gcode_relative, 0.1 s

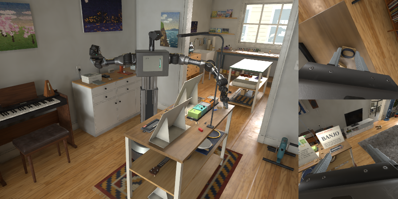R 282 -541 494, 87 36 -35, 39 -92 3, 110. L 404 759 26, -2 31 -95, 100 7 0, 41. Base. Camera 2225 -359 893, -92 14 -38, 15 99 1

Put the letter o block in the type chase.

T2 G91 G1 X0.2 Y0.0 Z4.3 A0.0 B0.0 C0.0 S31.0
